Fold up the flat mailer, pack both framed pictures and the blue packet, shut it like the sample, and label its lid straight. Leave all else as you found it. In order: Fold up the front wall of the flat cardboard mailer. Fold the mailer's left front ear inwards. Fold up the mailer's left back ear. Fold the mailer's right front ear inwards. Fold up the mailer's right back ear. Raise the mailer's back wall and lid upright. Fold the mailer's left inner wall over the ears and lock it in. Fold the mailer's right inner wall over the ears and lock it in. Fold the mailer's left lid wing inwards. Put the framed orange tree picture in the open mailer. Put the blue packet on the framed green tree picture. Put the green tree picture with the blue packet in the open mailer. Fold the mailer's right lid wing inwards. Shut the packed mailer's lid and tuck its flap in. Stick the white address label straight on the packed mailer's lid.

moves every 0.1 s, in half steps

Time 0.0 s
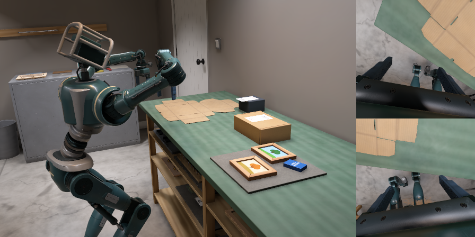C518 R478597648500600500565500424110e490553575 L436605755500600500565500424110e362561748

hold
R500496500 L500496500
R500486500e500486500 L500486500e500486500
R500474500e500472500 L500472500e500472500
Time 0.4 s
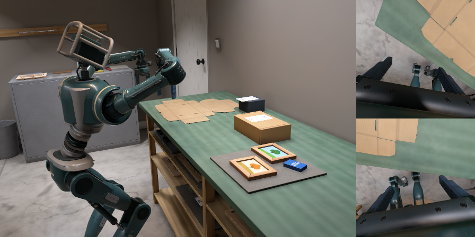C518 R478594648500600500565500424110e490552575 L436602755500600500565500424110e362559748

R500462500e500462500 L500460500e500462500
R500452500e500458500 L500452500e502458499
R500448500e498456501 L500450500e502456499
R500454500e500458500 L500456500e500456500
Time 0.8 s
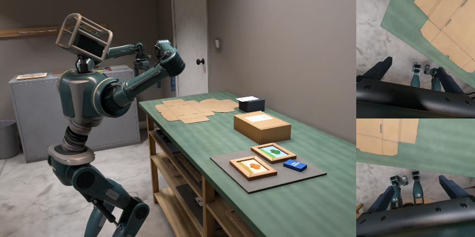C518 R478585648500600500565500424110e490543575 L436593755500600500565500424110e363550747

R500460500e500458500 L500460500e500458500
R500462500e500460500 L500462500e500460500
R500460500e500460500 L500460500e500460500
R500460500e500460500 L500460500e500460500
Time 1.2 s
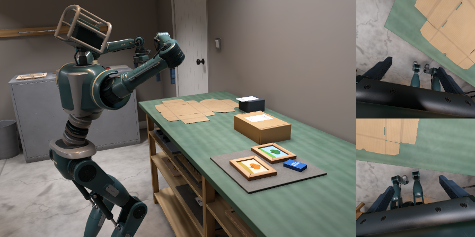C518 R478575648500600500565500424110e490534575 L436583755500600500565500424110e363541747

R500460500e500460500 L500460500e500460500
R500462500e500460500 L500462500e500460500
R500462500e500460500 L500462500e500460500
R500460500e500460500 L500460500e500460500
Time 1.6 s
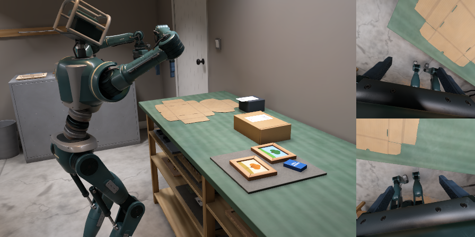C518 R478567648500600500565500424110e490525575 L436575755500600500565500424110e363533747

R500460500e500460500 L500460500e500460500
R500464500e500462500 L500464500e500462500
R500474500e502466499 L500474500e500466503
R500488500e502480499 L500488500e500480503
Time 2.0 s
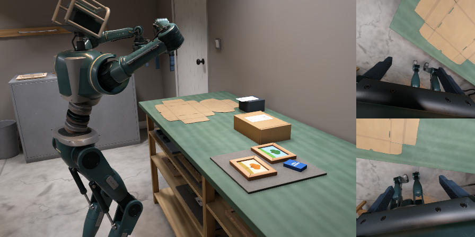C518 R478560648500600500565500424110e490517575 L436568755500600500565500424110e363524748

hold
L500500500
hold
hold
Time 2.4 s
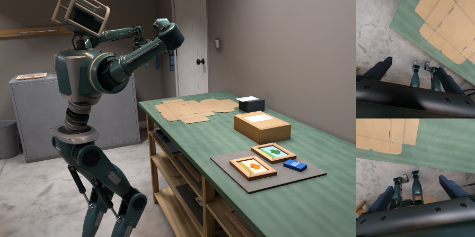C518 R478560648500600500565500424110e490516575 L436568755500600500565500424110e362524748

R465498530518522527500 L534500469476478478500
R433494560536544554500 L566498438451454455500
R428480573538554565500e510530481 L576484432440444451500
R433464573533554569500e507526481 L573466437435444455500
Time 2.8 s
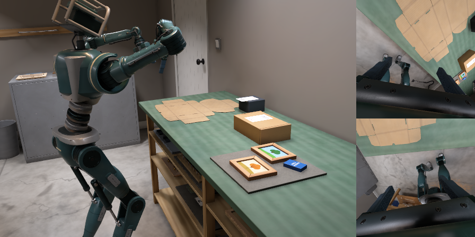C518 R465557660467591526531537412110e492521572 L449566743533590472579457455110e359529750

R443446572530556572500 L570448443431444459500
R456434569527556574500 L565436452428444465500e474524509
R469424566522554578500 L561424464423446471500
R484418564518552579500 L554418474419448477500
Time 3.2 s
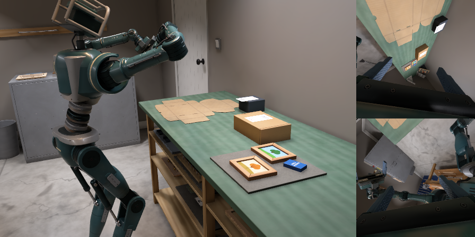C518 R457543675443557559470552420110e494526569 L463551734568556452570432519110e353535752

R501414560515550579500 L549416487418452481500
R513412555512548582500 L543416498416454482500
R525416547508546583500e501512492 L538418507415458486500
R532426541507540579500e500508494 L531428515419464488500
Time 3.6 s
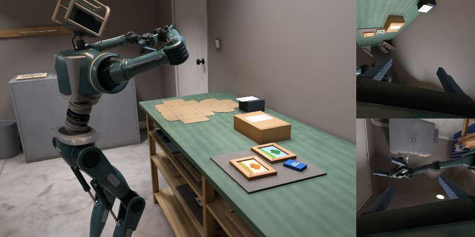C518 R460525686446517582420522443110e494530567 L472533734588517456547456577110e351540753

R526456525505524549500 L518456511449478493500
R511486509502508517500 L505486506482492497500
L500498500
hold
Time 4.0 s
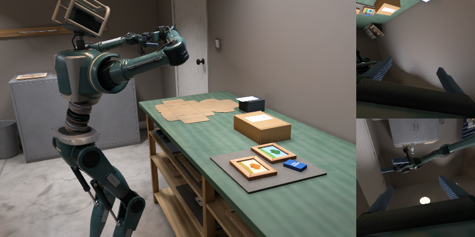C518 R462521688450508586414510449110e495531567 L473530735591508460541468586110e350541753

hold
hold
R526474515502516536500 L510474515462486499500
R553452528501532575500 L520452530422472498500
R569454531500536589500 L520454538408470497500
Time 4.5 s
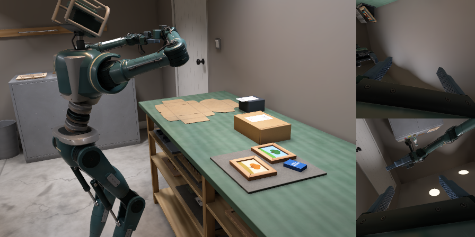C518 R468516692460496592409486460110e495533567 L475525738595497469531493595110e350541753

R576466527499534591500 L517466541407472499500
R578482523497532589500 L513484546406472501500
R579498522496530590500 L512498545405474503500
R578518517494530592500 L510516542405474506500
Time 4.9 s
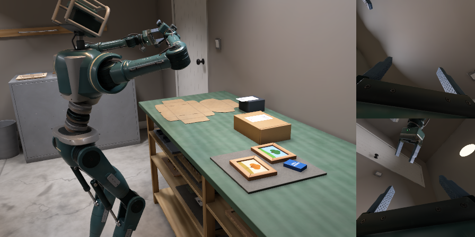C518 R485512697492482598433428481110e497536570 L478521748599484497512559580110e351540753

R577534513493532590500 L507532539407474509500e510498499
R570552508490532590500 L503548531406474510500e511506501
R561570506488530587500 L500564524407474511500
R550586500486532588500 L495578515408472516500
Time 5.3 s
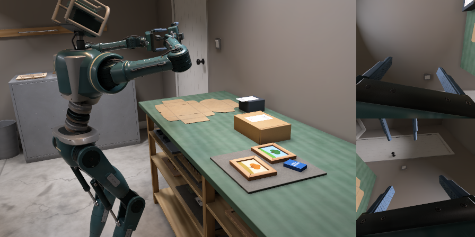C518 R500523699524496597491400498110e498539573 L479531755597499524496598522110e353541753

R540598492483534588500 L487590503409472520500
R525610483479536586500 L480602489410470524500
R512618477475538585500 L469610476413466527500
R495624467470540581500e503496519 L456612461417464532500e514500498
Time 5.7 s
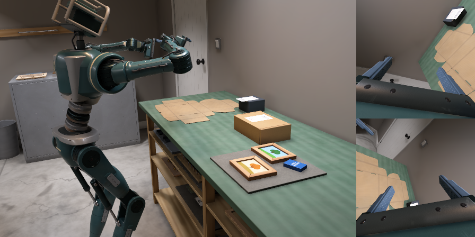C518 R506543697540527588548412505110e499541576 L476549754589530534484591461110e355543753

R479626454466540580500e502494517 L443614449420462539500e511496498
R463622442460542574500e503498516 L428612438426460545500e514496498
R453618430456542569500e502502517 L415604428434460549500e513500500
R441608416451542563500e502500514 L398592424442460555500e511498498
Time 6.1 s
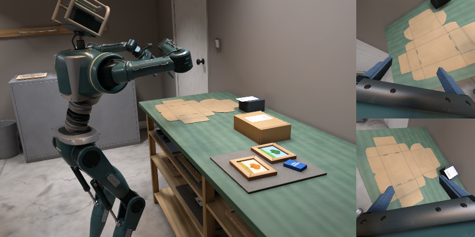C518 R499573684533575557592460499110e499541580 L459576740560576525485542410110e358542753

R434592404446540557500e502500514 L387578423450462559500e509496498
R430572394441538548500e502498514 L375558428461464562500
R434556396442532540500e500496513 L376542438471468562500
R460530435463518521500e501498507 L422520464484480540500
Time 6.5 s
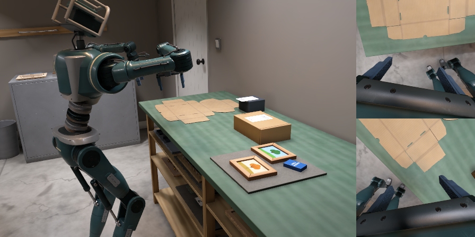C518 R484589662511598513598492481110e500541582 L434590724515598508501508400110e359541753

R488508476485506507500 L471506488
R499500498
R501500502
hold
hold
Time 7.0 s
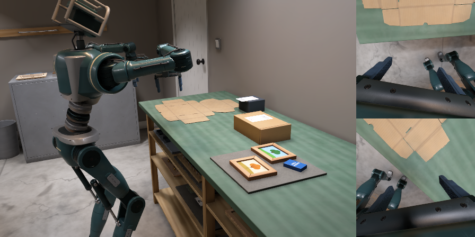C518 R483591659508599506597493479110e500541583 L430591722508599506503506400110e359541753

L503500500
hold
hold
hold
B502502497
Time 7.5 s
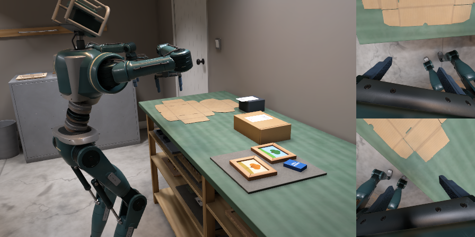C518 R483591659508599507597493479110e500541583 L430591722509599506503506400110e359541753

B509508488
B519516477
B527523467
B531527461
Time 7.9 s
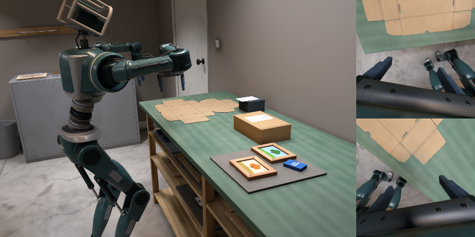C518 R487591662509599506596493471110e498541584 L440591729509599506496506400110e369541763

B532528460
B529525465
B522518473
B512511484
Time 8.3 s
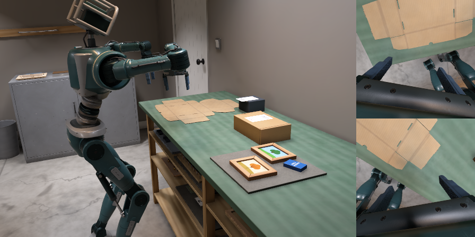C518 R493591666509599505593493463110e497541588 L452591737509599505486506401110e387541779

B504505493
L497498497 B505506492
B511514483
B518522474
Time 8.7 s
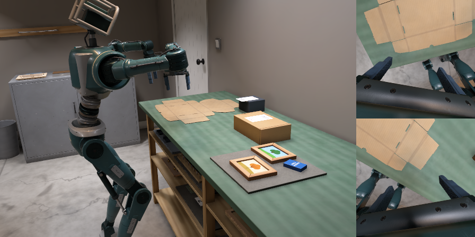C518 R494591667509599505591493459110e495541589 L456590740510599505482506402110e392541784

B522528468
B524530465
B523528465
B521525469
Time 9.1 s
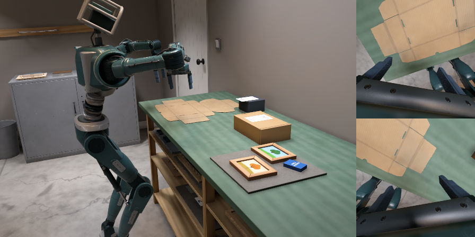C518 R498591671510599504586493449110e491541593 L468591748510599503472506404110e408541797

B516519477
B509511487
hold
hold
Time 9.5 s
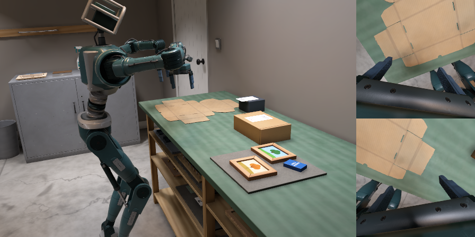C518 R500591672510599503584493446110e490541595 L473591750510599503469506405110e417541803

hold
hold
hold
hold
R512522532498486501480 L490522488500514503460
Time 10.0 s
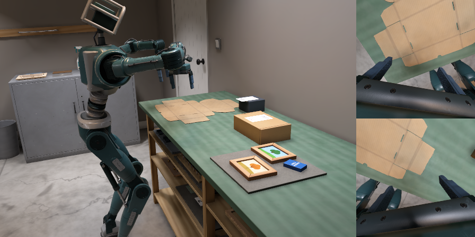C518 R500591672510599503584493447110e490541595 L472591750510599503469506405110e416541803

R523544564497472503500 L478542477498526504460
R528554579497468503500 L475552474498532504460
R528554579497468503500 L474552475500532506460
R527552577497468503500 L474550472500532506460
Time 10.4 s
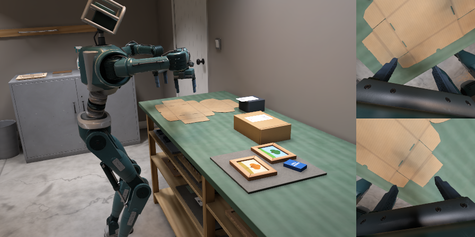C518 R505601688507600503594495467090e495545611 L467601745507600501449504414082e417546803

R528552576498468501500 L474550472500532506460
R530552577498468501500 L475550474498530504460
R530554577498468501500e504522584 L475550474498530504460
R527552577498468501500 L474548475500530506460
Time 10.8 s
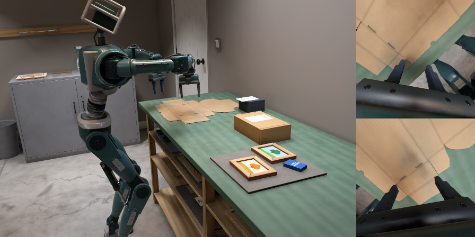C518 R510611702504600502599496487090e497551629 L462610740504600499432502427050e420551802

R527552577497466503500 L475550474498532507460e516520488
R527558574497466503500 L475552474498532507463e516522488
R526564567498468501500 L476552476498532504500e513524491
R519576550498468501500 L479552479498532504500e513524491
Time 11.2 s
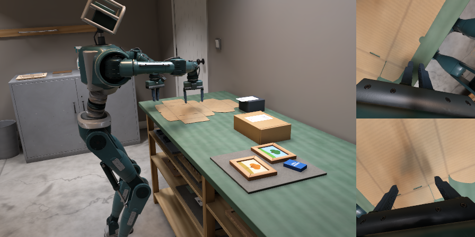C518 R516625720501600501599499515090e494558649 L456623733498600498415497448010e423556800

R513582531498470501500 L483554483500530506500
R507570515500480500500 L488558489500530506500
R504546505500494500500 L492558494498528504500
R500522500 L495546497500518503500
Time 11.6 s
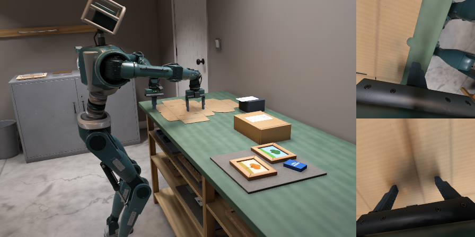C518 R518638724500600500596500530090e490566657 L453635731494600498405494468000e426562797

L500532500
R500520500 L503516500
hold
hold
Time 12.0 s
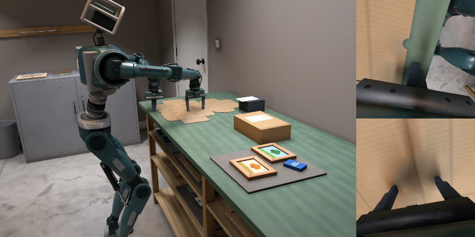C518 R518638724500600500596500530090e490566657 L453638731494600499404494471000e426564797

R500526500 L518508506
R500532500 L529504509
R500534500 L539504511
L532502510
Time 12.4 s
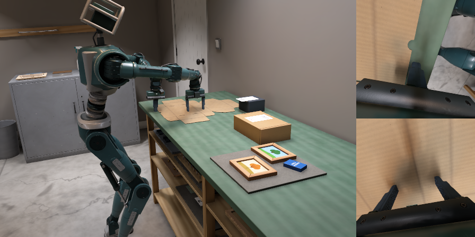C518 R518638724500600500596500530090e490567657 L456638731493600498405492471000e427564796

L522492507
L512482505
L515470505499498490500
L518464506500498484500
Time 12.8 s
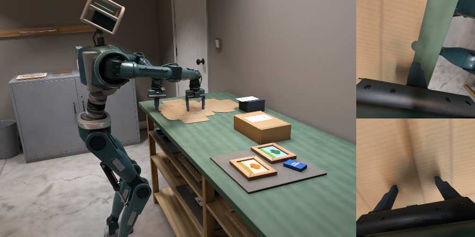C518 R518638724500600500596500529090e490567657 L457635732494600498404494471000e427562797

L525462508497500479500
L531460508496500474500
L539462511495498470500e474474519
L546468513495498467500e473482518
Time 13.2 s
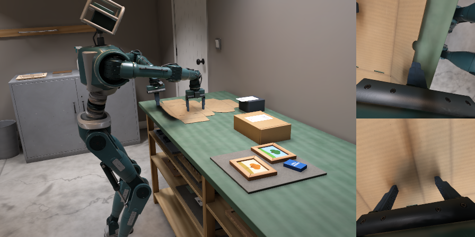C518 R518638724500600500596500529090e490567657 L461627733510599496405509471000e422558800

L554476517494498466500e470490518
L561486519494498468500e472502516
L565498521492498475500e479506510
L565510521491498487500
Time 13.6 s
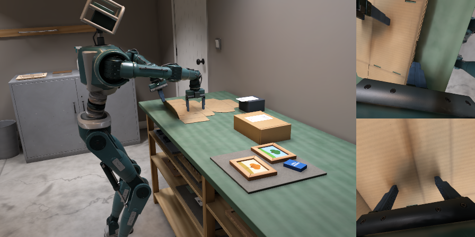C518 R518638724500600500596500529090e490567657 L471624736531595491408527470000e417558803

L559518520492500499500
L554528517494500508500
L544536515495500515500
L535542513494500521500
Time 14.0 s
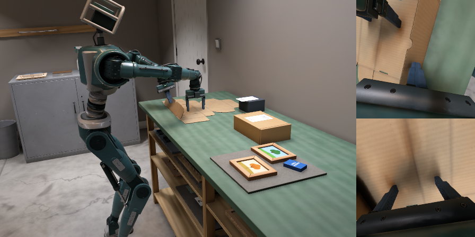C518 R518638724500600500596500529090e490566657 L481628739527595486407522470000e420559802

L523542509494502524500
L512542505494502524500
L507540505494500518500
L507540505496500514500
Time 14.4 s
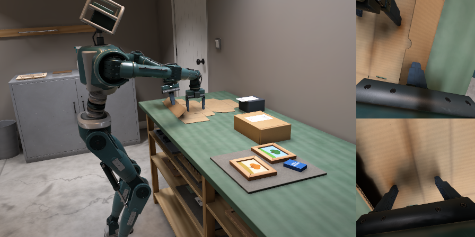C518 R518638724500600500596500529090e490567658 L484631740514597482405508470000e424561799

L504538505498500510500
L497532503
L473504497502498499500
L443476491502498493537
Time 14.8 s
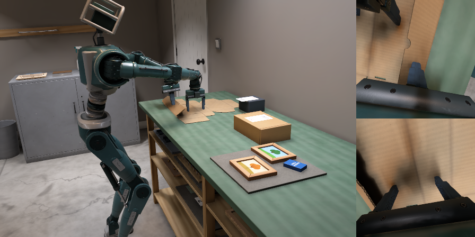C518 R518638724499600500596500529090e490567657 L483631739513598482405507471000e423561799

L420470490502498490500
L411476495502498487500e439480534
L410498512504498486500
L418518533504498486500
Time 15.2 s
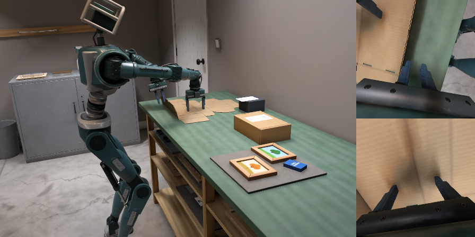C518 R518638724500600500596500529090e490567657 L463626739523596485406517470029e410558807

L444528564504498489500
L473528592504498489500
L489528604502498487500
L497526600504498489510
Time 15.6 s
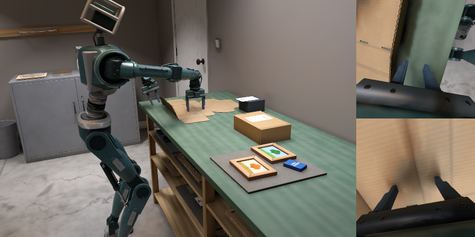C518 R518638724500600500596500529090e490566657 L455632756532594488409527469037e386558812

L523514570502500496500
L551502535500502506522
L560498509496502517500
L553498491494502524519e584494491
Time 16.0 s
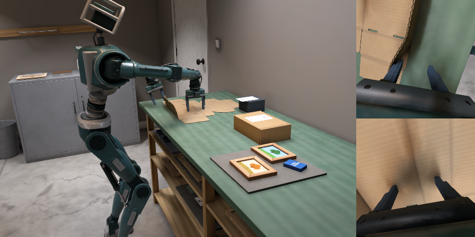C518 R518638724500600500596500529090e490566657 L461633765531594488408526470060e388558812

L546494474492502528500e590490486
L540490460491502529500
L531492444492502525500
L526496435496502517460
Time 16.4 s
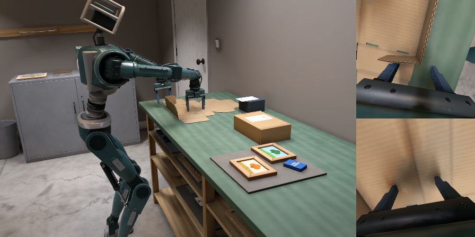C518 R518638724500600500596500529090e490566657 L470631757509598481405503470074e407557808

L528500431498502507460
L531502434498500501460
L520502459500500500460
L508502488500500500460
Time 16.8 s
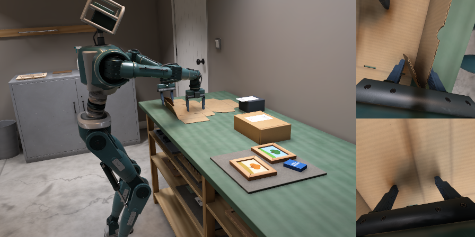C518 R518638724500600500596500529090e490566657 L475630744506598481404500471047e418558803

L504502502497500500490
L504504505498500501490
L503504503500500500474
Le500494500
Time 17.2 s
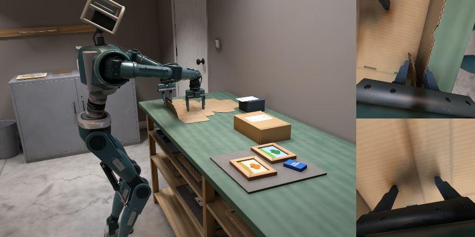C518 R518638724500600500596500529090e490566657 L475630744506598480404500471027e418558803

hold
L504504502
hold
hold
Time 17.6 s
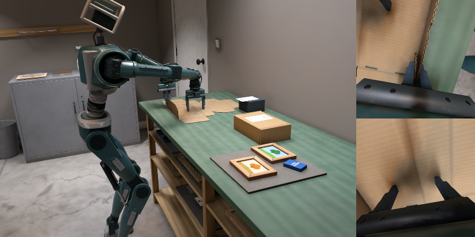C518 R518638724500600500596500529090e490566657 L476630744508598480405502470010e418557803

L500502503500502503520
L501500504
L502500511
L505500522
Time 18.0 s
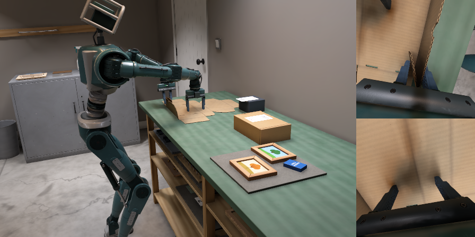C518 R518638724500600500596500529090e490566657 L476630746507598480404501471030e418557803

L501504544
L496508569
L499508588505502503500
L511506596512504505490
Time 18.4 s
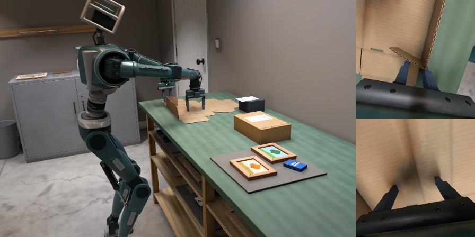C518 R518638724500600500596500529090e490566658 L475630761505598483404500472029e411557806

L539504588518506506470e516490494
L567504575518506506500e544488481
L583502566518506506500
L586500560518506506500
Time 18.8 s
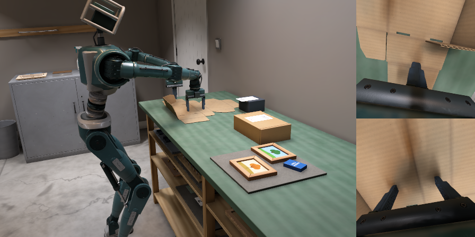C518 R518638724500600500596500529090e490566657 L489630777501600496403500477000e419555803

L586502560518506506500
L586508558517506504500
L580528550517506504500
L569548538517504504500
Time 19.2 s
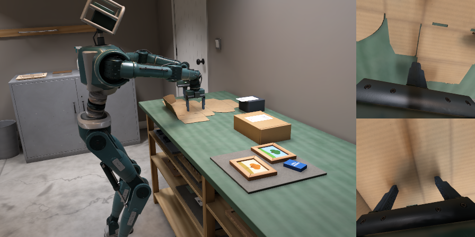C518 R518638724500600500596500529090e490566657 L505634789497600508402498481000e434558791

L545548522513502502500
L522534510
L508518503
hold
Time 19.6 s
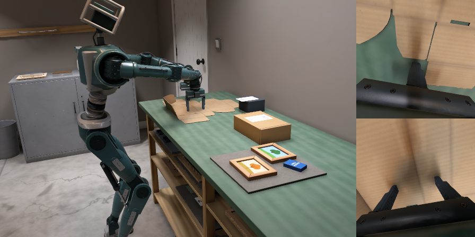C518 R518638724500600500596500529090e490567658 L509638791496599512402499481000e440563784

hold
L508508488e506494495
L509504477
L511504472
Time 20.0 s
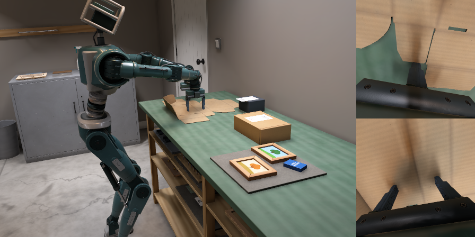C518 R518638724500600500596500529090e490566657 L510638788496599513402499481000e441561783

L507502484
L507500484499502496500
L507498484499502490500
L507494484502502480500
